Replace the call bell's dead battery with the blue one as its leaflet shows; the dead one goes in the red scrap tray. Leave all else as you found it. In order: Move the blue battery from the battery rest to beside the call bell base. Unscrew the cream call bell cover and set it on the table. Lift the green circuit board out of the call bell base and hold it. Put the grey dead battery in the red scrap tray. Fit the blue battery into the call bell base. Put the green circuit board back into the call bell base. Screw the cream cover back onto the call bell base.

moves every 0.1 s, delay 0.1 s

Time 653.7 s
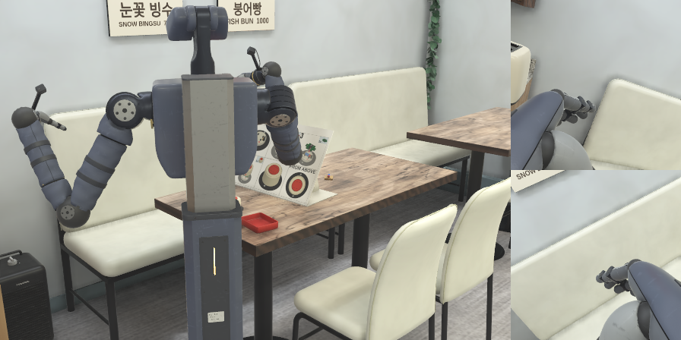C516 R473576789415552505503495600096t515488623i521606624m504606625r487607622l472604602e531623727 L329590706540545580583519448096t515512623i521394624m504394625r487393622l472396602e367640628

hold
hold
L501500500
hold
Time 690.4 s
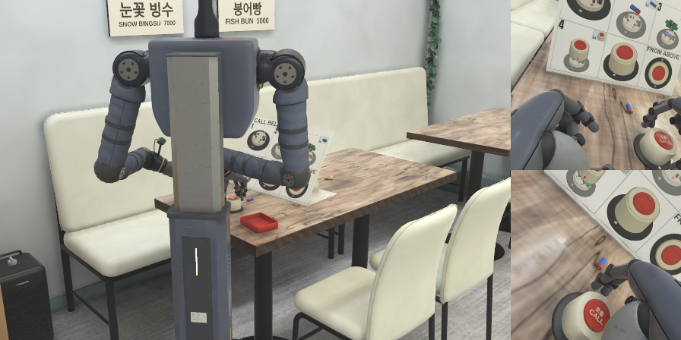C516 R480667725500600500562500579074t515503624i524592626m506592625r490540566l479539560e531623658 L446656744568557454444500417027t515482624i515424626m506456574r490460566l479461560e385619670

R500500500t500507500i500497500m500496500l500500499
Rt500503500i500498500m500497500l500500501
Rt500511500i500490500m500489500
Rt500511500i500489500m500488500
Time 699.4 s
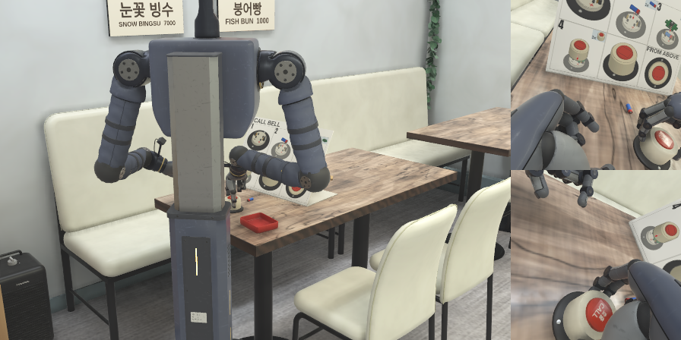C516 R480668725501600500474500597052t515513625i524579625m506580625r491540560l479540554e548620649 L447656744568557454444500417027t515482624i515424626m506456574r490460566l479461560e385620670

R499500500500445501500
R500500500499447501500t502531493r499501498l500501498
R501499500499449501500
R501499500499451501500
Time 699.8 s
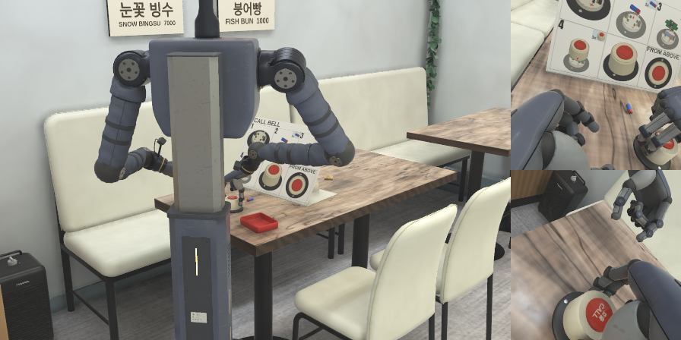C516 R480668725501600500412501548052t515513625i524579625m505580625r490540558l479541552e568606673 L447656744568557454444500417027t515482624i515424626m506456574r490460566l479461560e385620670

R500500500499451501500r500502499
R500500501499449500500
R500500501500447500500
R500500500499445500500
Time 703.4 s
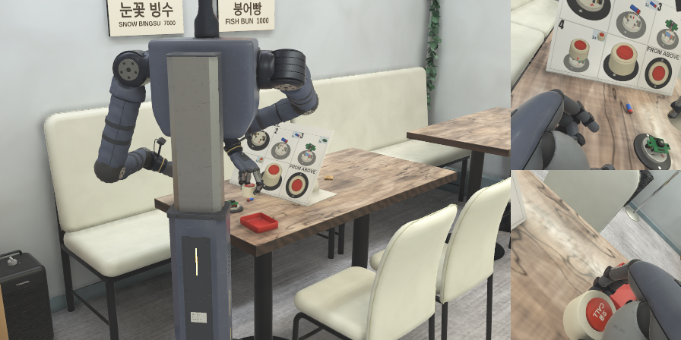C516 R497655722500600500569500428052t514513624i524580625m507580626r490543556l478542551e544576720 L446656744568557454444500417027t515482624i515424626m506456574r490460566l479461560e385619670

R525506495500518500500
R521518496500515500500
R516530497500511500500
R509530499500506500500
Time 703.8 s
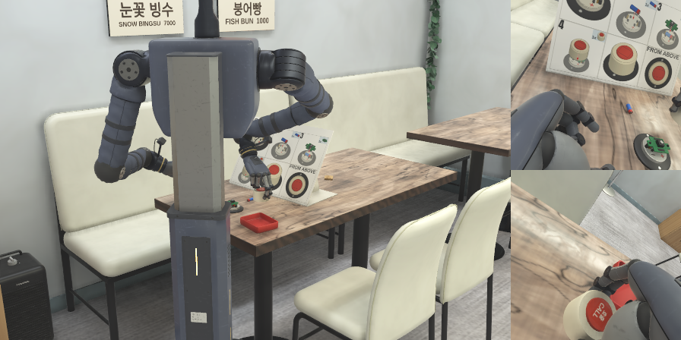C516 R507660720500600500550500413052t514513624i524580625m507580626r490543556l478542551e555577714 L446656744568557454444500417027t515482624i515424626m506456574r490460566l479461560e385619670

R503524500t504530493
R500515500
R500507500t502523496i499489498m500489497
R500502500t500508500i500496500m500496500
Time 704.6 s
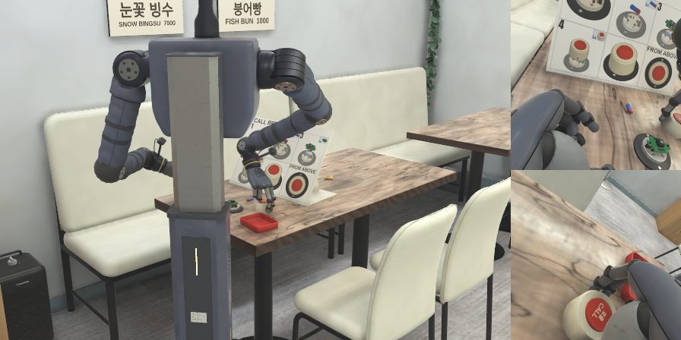C516 R509670720500600500547500412057t515511625i524582625m507582626r490543556l478542551e554583712 L446656744568557454444500417027t515482624i515424626m506456574r490460566l479461560e385619670

Rt500492500i500508500m500508500r500500503l500500503
Rt500495500i500505500m500505500r500499504l500499503
Rr500498507l501498506
Rr500499504l500499504
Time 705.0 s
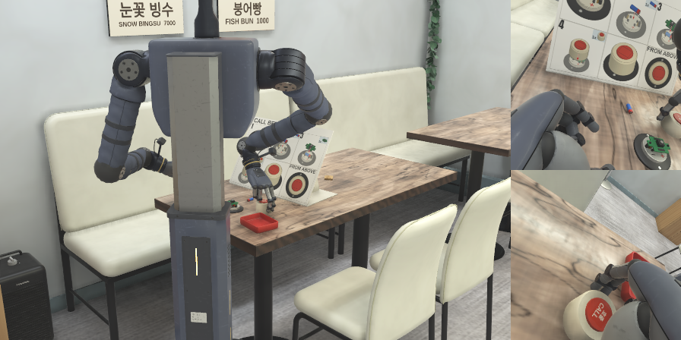C516 R509670720500600500547500412069t515504625i524588626m507589626r490542559l478541553e554583712 L446656744568557454444500417027t515482624i515424626m506456574r490460566l479461560e385619670

Rt500501500r500500504l500500503
Rr500500502l500500502
Rr500500502
Rr500500502
Rr500500502l500500501
R500499500r500499501 L502500499
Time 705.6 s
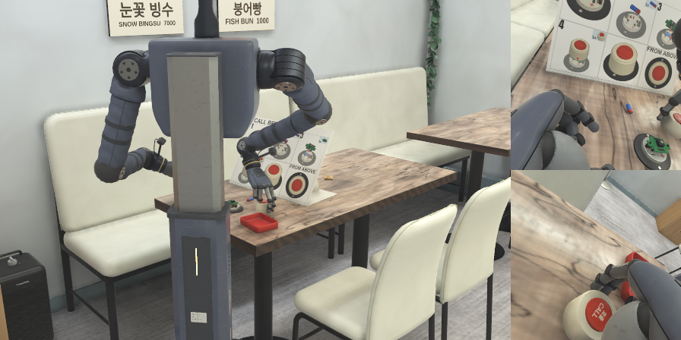C516 R509670720500600500547500412069t515505625i524588626m507589626r490541565l478540558e554583712 L446656744568557454444500417027t515482624i515424626m506456574r490460566l479461560e385619670

R500492500r500499501 L509500495501502500500
R500484500l501499501 L520501490502504501500
R500478500e507487505 L532502484504506502500
R500475499 L540502479504508503500
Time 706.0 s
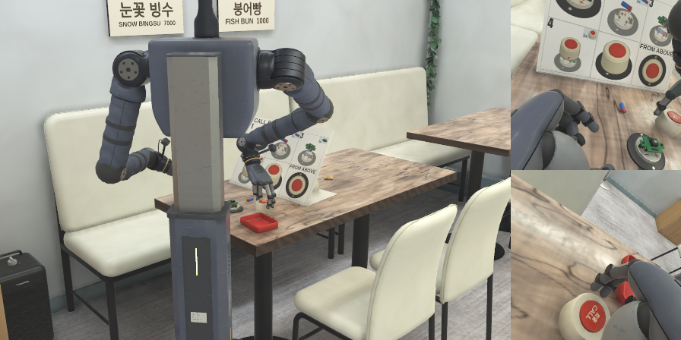C516 R509665720500600500547500412069t515505625i524588626m507589626r490540566l479539559e556581712 L452656741565559453441501419027t515482624i515424626m506456574r490460566l479461560e386620669

R501478499 L544502476504509503500
R500484500500503500500 L545503476505509503500
R500492500500521500500 L544505477505508503500
R500497500499540500500 L540508479504508503500e509501504
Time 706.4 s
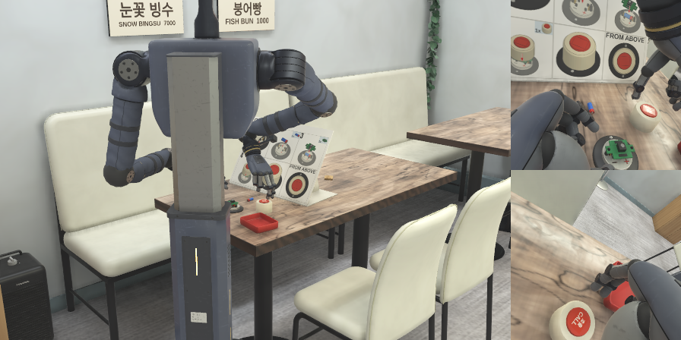C516 R508657720500600501542501409069t515505625i524588626m507589626r490540566l479539560e559577713 L470658731556565449431503428027t515482624i515424626m506456574r490460566l479461560e392622667

R501500500499550500500 L526516487503505502500e503499506
R500501500500551500500 L510523495
R500501500500551500500e532502473 L501520499
R500500500500551500500 L499515499
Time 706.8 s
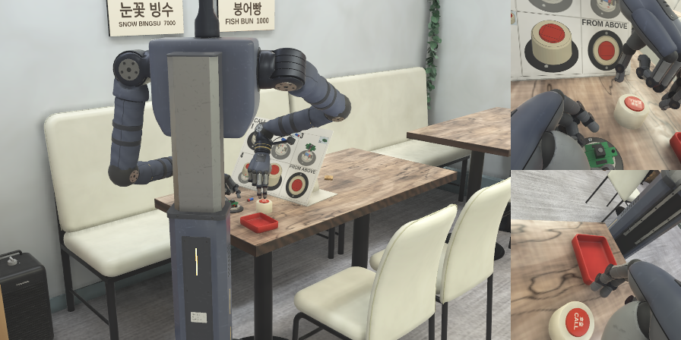C516 R509657720500600500472500404069t515505625i524588626m507589626r490540566l479539560e569579705 L480665726551568448426504433027t515482624i515424626m506456574r490460566l479461560e396622669

R500500500500551501500 L499508500
R500500500501551501500
R501500500501551500500e529495463 L500500500
R500500499500551501500
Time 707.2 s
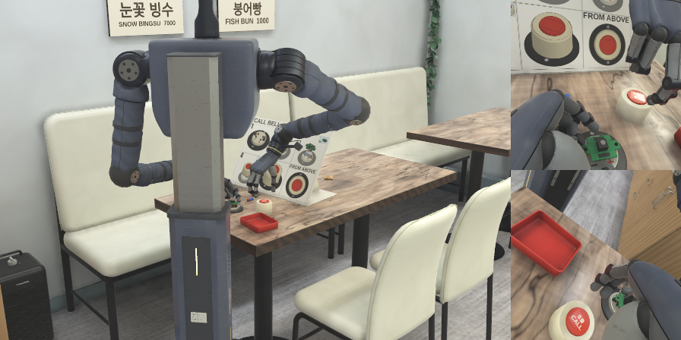C516 R509657720501600500413501450069t515505625i524588626m507589626r490540566l479539560e582579691 L479668726552568448427504432027t515482624i515424626m506456574r490460566l479461560e397623669

R499500499500549501500
R499500499501546501500e516500466
R499499499501543501500e509513460
R499500499501541500500e502525454
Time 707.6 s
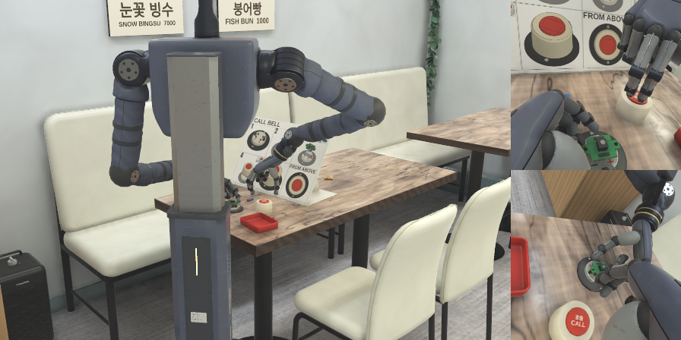C516 R509657720500600499402500518069t515505625i524588626m507589626r490540566l479539560e591577677 L479668726552568448427504432027t515482624i515424626m506456574r490460566l479461560e397622669

R500500499501541499500
R500500500501543500500
R499500500501544500500
R499500500501547499500
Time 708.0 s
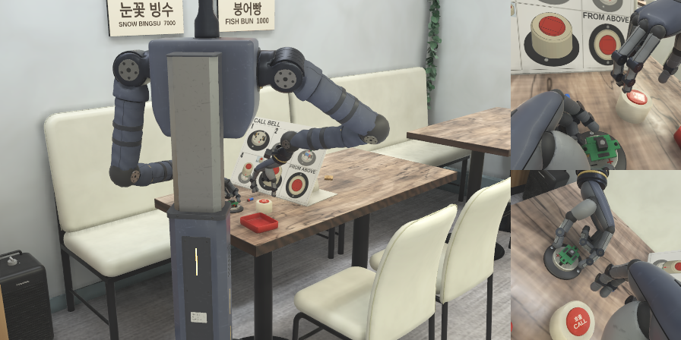C516 R509657719500600499431500572069t515505625i524588626m507589626r490540566l479539560e590587659 L479668726552568448427504432027t515482624i515424626m506456574r490460566l479461560e397623669

R499500501501550499500
R500500501501552499500
R500500500501550499500
R500500499500533499500
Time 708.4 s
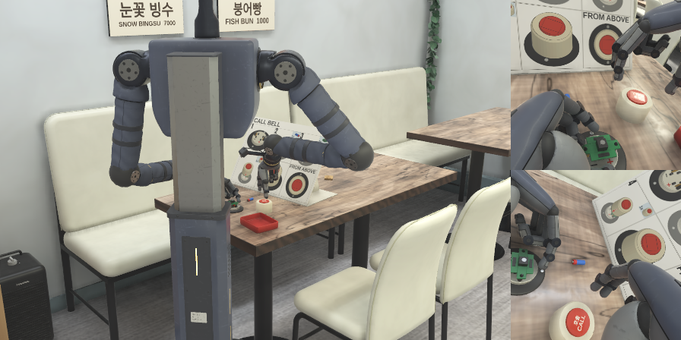C516 R509657720499600500497500600069t515505625i524588626m507589626r490540566l479539560e576604645 L479668726552568448427504432027t515482624i515424626m506456574r490460566l479461560e397623669

R499500499500513499500
R500500500
hold
hold
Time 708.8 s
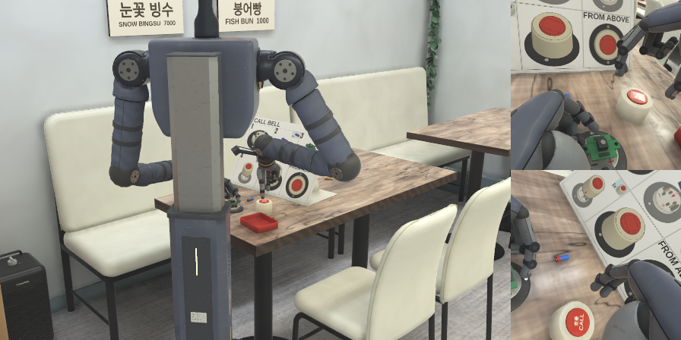C516 R509657720499600500517500599069t515505625i524588626m507589626r490540566l479539560e566611641 L479668726552568448427504432027t515482624i515424626m506456574r490460566l479461560e397623669

Rt501499500i499502500m499495499
Rt500494500i496508500m498481491
Rt500487500i493514500m499460471
Rt500485498i493514498m500461455
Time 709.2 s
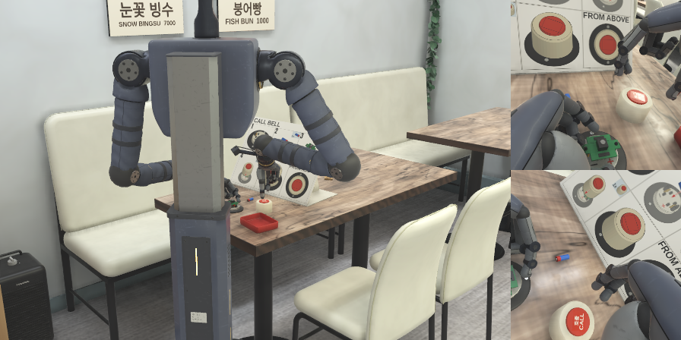C516 R509657719500600500517500599068t515502625i522593626m505576621r490540566l479539560e566611641 L479668726552568448427504432027t515482624i515424626m506456574r490460566l479461560e397623669

Rt501489498i495509498
hold
Rm500498493
Rm500500495
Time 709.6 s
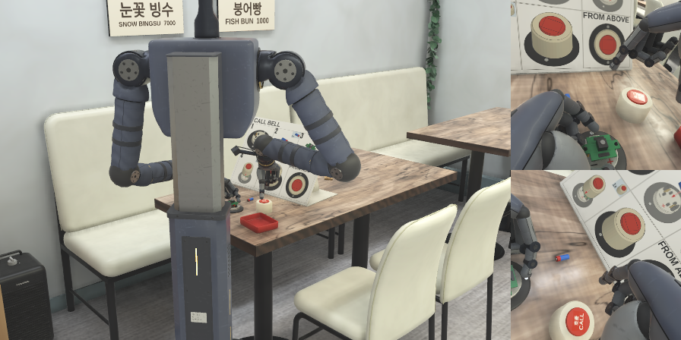C516 R509657719500600500517500599071t516489623i516605624m506543579r490540566l479539560e565611641 L479668726552568448427504432027t515482624i515424626m506456574r490460566l479461560e397623669

hold
hold
hold
L499499500
L498499500500501500500t500496501i500505500
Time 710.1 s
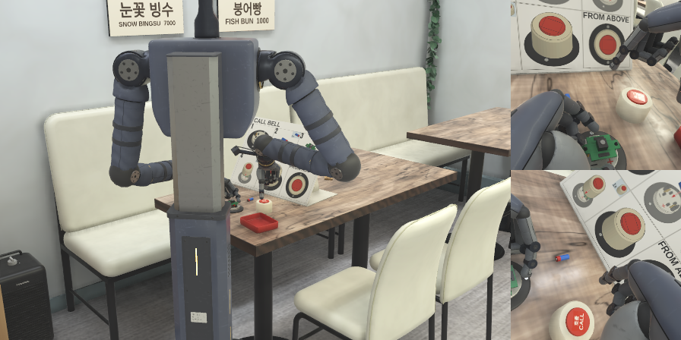C516 R509657720500600500517500599071t516488623i516606624m506544575r490540566l479539560e565611641 L479668726552568448427504432027t515482624i515424626m506456574r490460566l479461560e397623669

Lt500495501i500506500
Lt500495500i500506500
Lt500494500i500506500
Lt500494500i500506500
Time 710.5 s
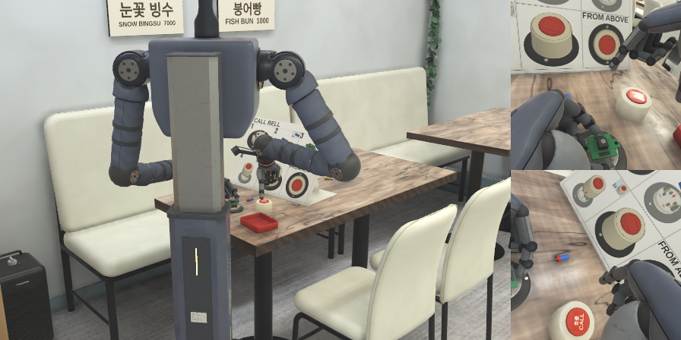C516 R509657720500600500517500599071t516488623i516606624m506544575r490540566l479539560e565611641 L479668726551568447426504433019t515477625i515430626m506456574r490460566l479461560e396622669

Li500506500
Lt500498500i500501500
Lt501495498i501506498m500500499r500500499l500500499
Lt501491497i501510497m500500497r500500497l500500497
Li501511497l501500497
Lm500500497r500500497
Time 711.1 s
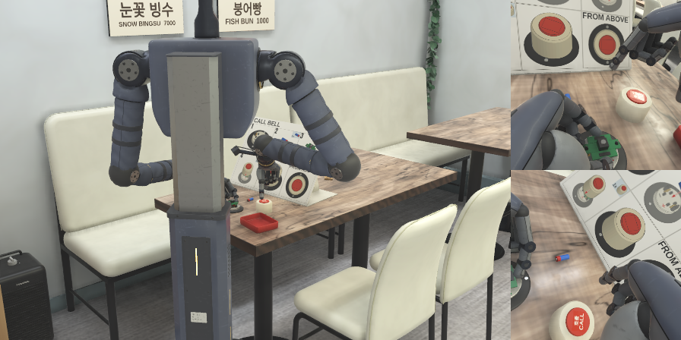C516 R509657720500600500517500599071t516488623i516606624m506544575r490540566l479539560e565611641 L479668726551568448426504433014t515474624i515433626m506456573r490460565l479461559e396622669

Lm500500497r500500497l501499497
Lm500500497r500500497
Lm500500497r500500497
Lm500500497r500500497l500500498
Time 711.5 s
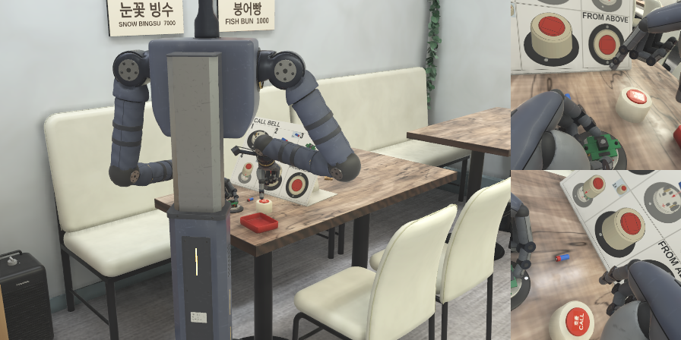C516 R509657720500600500517500599071t516488623i516606624m506544575r490540566l479539560e565611641 L479668726551568448426504433014t515473624i515433625m506456569r490460561l479460555e396622669

hold
Lm500500497r500499497l500500498
hold
Lm500500497l500499498
Rt499508502i499492502
Rt499515501i499483499 L500497500t500492499m500499498r499499499
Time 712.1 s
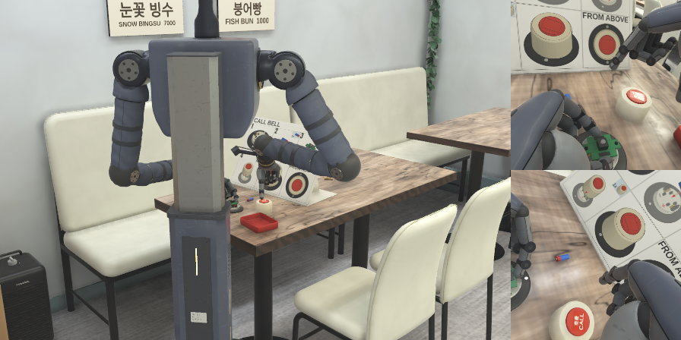C516 R509657720500600500517500599071t516488623i516605624m506544575r490540566l479539560e565611641 L479668726551568448426504433014t515473624i515433625m506456564r490459557l479459552e396622669

Rt500516498i500483497 L500493500
Rt500512496i500488492 L500491500
Rt500509490i501488484 L500489500r500499499l500499500
Rt501511485i501489487 L498483501
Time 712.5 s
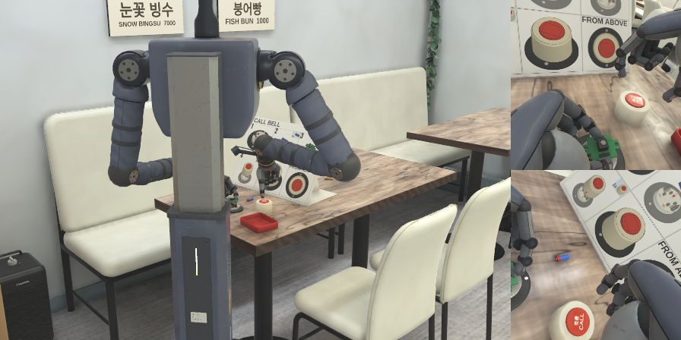C516 R509657720500600500517500599043t515506621i515585619m506544575r490540566l479539560e565611641 L479665726551568448426504433015t514474625i515434625m506455563r490458557l478459551e396622669

Rt501510486i501490491 L495477505
Rt501511491i501491497 L486482517
Rt501510497i502489500 L475492529
Rt501512499i501495500 L469500536
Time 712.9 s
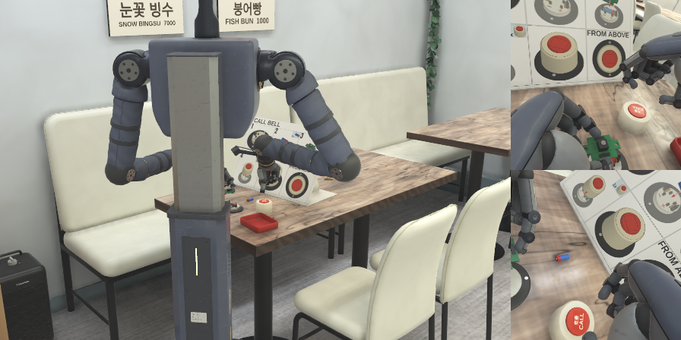C516 R509657719500600500517500599023t516519607i517571608m506543575r490540566l479539560e565611641 L475658730551568448426504433015t514474625i515434625m506455563r490458556l478458551e393622671

Ri501495500 L468503537
Rt500499499i500497498m500500499r500500499 L469503535
Rt500493500i500498500r499500500 L472503532
R500500500t500499500i500499500 L478502525
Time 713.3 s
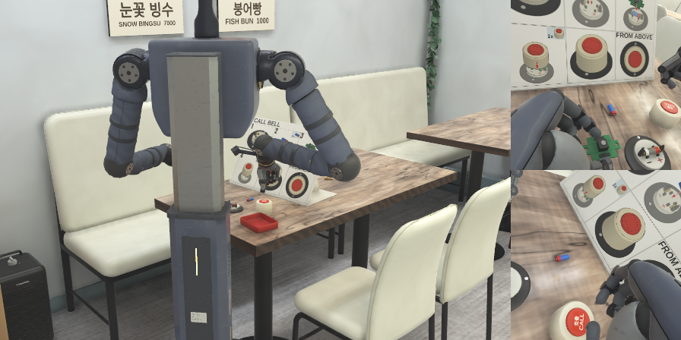C516 R509657720500600500517500599013t517527606i518565607m506543574r490540566l479539560e565611641 L461659746551568447426504433015t514474625i515434625m506455563r490458556l478458551e389619682

L485501517
Rm500500501 L492501509
Rt500503500r501500500
R496500501500503500500t501505498i501494497m500500499r501501499l500500499
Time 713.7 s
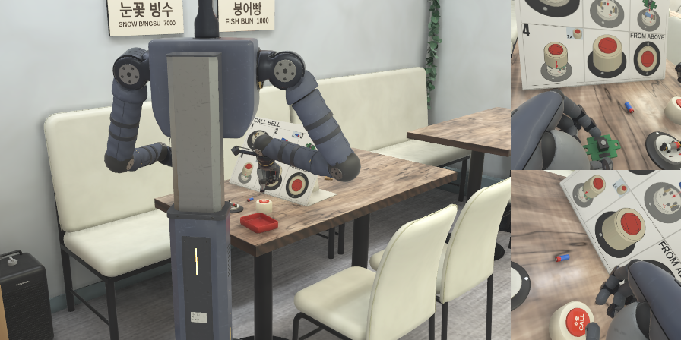C516 R509657720500600500517500599012t517527606i518565608m506543574r489540566l479539560e565611641 L456659753551568447426504433015t514474625i515434625m506455563r490458556l478458551e388617689

R490501502500507500500t500502500i500499500m501500500r501500500l500501500
R483502503500511500500t500502499i500497499r500500499
R479502503500515499500t500499501i499503502m500500501r500500501l500500501
R477502503500517499500
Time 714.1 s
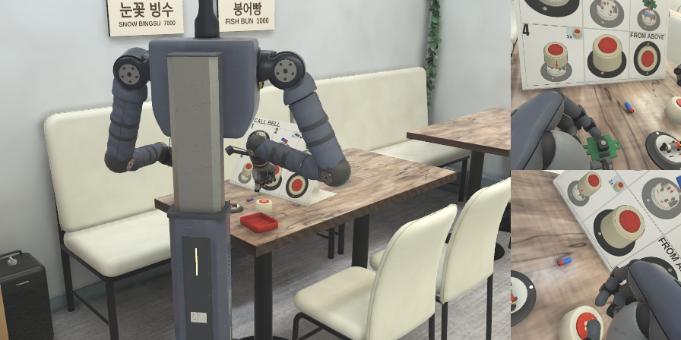C516 R504657721500600500529500596008t517530606i518562607m507543574r490540566l479540560e558615642 L456659753551568447426504433015t514474625i515434625m506455563r490458556l478458551e388617689

R476502503500517500500
R476502504500517500500
R476502504500517500500
R476502504500517500500 Lt501490497i502509498r500499500
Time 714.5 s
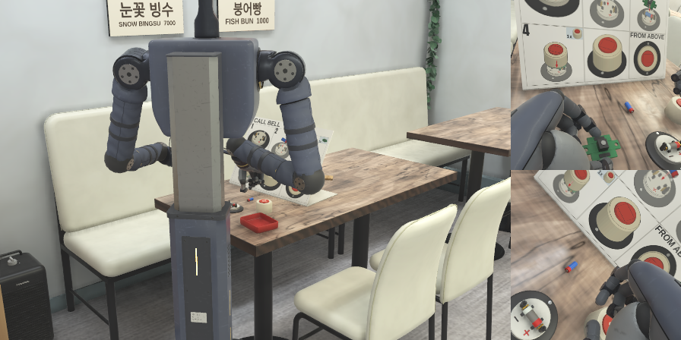C516 R493658722500600500552500585010t518529606i517565608m506543574r490540566l479539560e540622644 L456659752551568448426504433015t514474625i515434625m506455563r490458556l478458551e388617689

R476504504500517500500e460504510
R477510504500517500500e464502510
R480516503500515500500
R487519502500509500500
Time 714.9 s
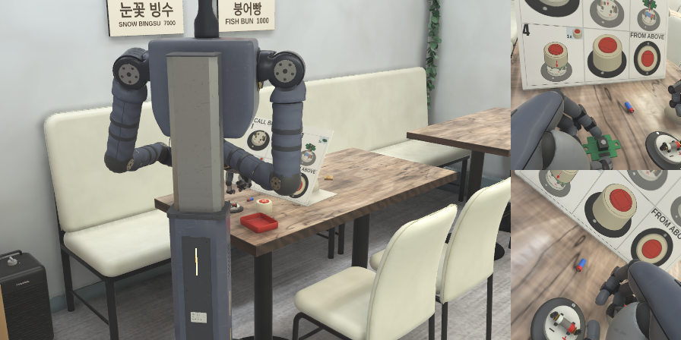C516 R483661724500600500572500569010t518529606i517565608m506543574r490540566l479539560e522624647 L456659753551568448426504433014t515474624i516433625m506455563r490457556l478458551e388617689

R494519501500504500500
R499513500
hold
hold
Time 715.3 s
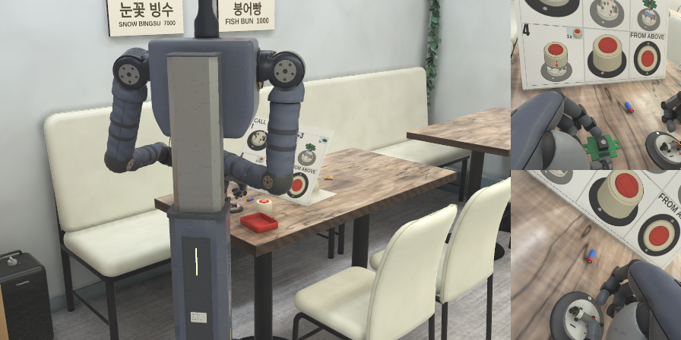C516 R481668724500600500576500565010t518529606i517565608m506543574r490540566l479539560e516624648 L456659752551568448426504433014t515474624i516433625m506455563r490457556l478458551e388617689

hold
R500506500
R500512500500501500500
R500513500
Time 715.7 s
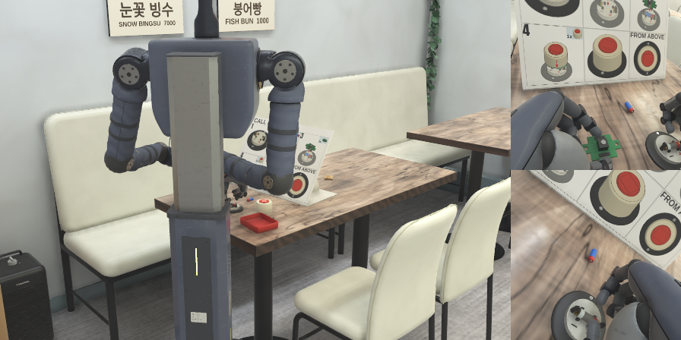C516 R481670724500600500576500565010t518529606i517565608m506543574r490540566l479539560e517624648 L456659752551568448426504433014t515474624i516433625m506455563r490457556l478458551e388617689

R499511500
R500507500
hold
Lt502491499
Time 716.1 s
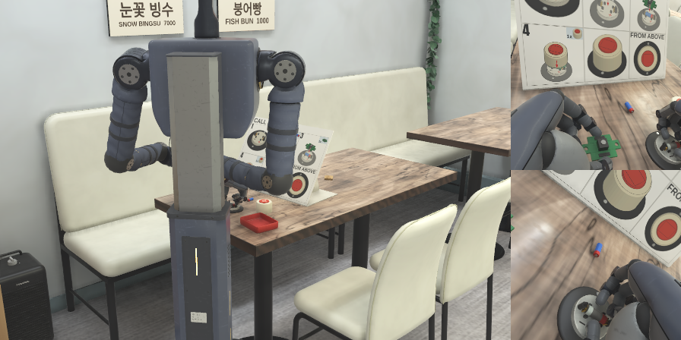C516 R481673725500600500577500564009t518529606i518564608m506543574r490540566l479539560e516624648 L456659752551568448426504433014t515474624i516433625m506455563r490457556l478458551e388617689

Rt500504500i501496500
Rt500505500i501495500
hold
Ri500495500
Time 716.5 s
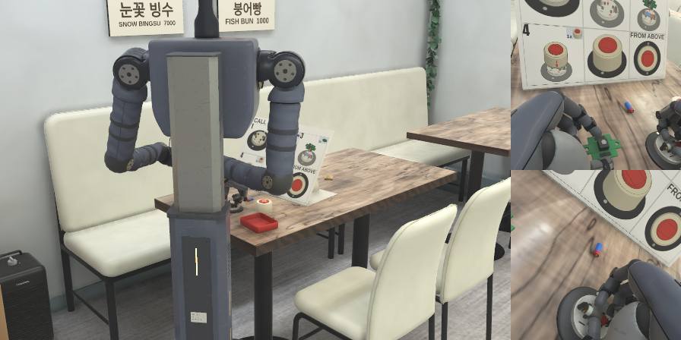C516 R481674725500600500577500564004t518533606i519561608m506543574r490540566l479539560e516624648 L456659753551568448426504433015t516474625i516434625m506455563r490457556l478458551e388617689

Rt500497500i500495500
hold
R500500500i501495500
Ri501495500
